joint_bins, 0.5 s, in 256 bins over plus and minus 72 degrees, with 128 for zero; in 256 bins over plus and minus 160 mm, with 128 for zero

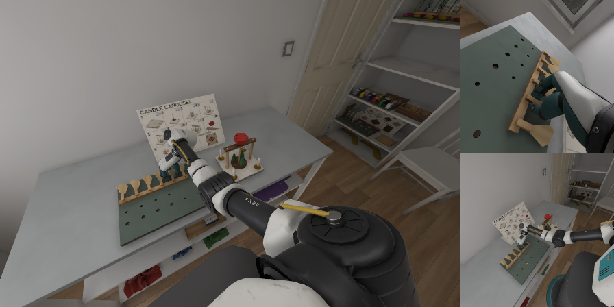R joints 49 -3 49 37 -89 -78, 597 -91 50, 1 5 -100, 14 99 5, 11, tips 15 32 124, 24 58 125, 6 58 125, -10 40 66, -22 39 59. Torso joints 361. Base. Head -36 45. Camera 73 -50 683, 56 -42 -72, -59 -81 2

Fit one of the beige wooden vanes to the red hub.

128 128 128 128 128 128 0 130 145 122 126 119 124 127 120 123 128 128 126 128 128 126 128 128 128 128 128 128
